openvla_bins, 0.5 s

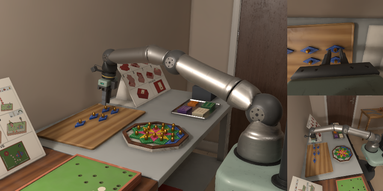R -183 30 1569, -14 93 33, 39 -26 88, 26. Camera 526, 1 -96 -28

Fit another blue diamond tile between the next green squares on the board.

127 143 133 128 128 128 60
